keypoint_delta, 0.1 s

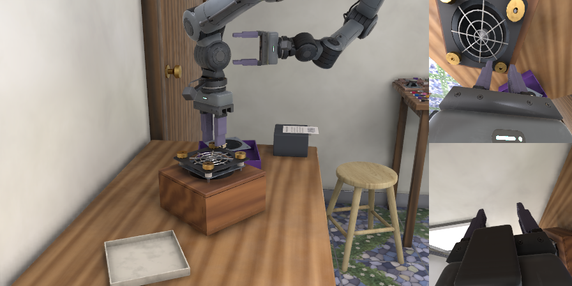R 65 163 1340, -100 0 -7, 0 100 0, 70. L -8 346 1032, 0 100 0, -67 0 74, 35. Base. Camera 508, -1 33 94, 100 2 0

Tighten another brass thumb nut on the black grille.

R500500500 L500508500523501475476501527
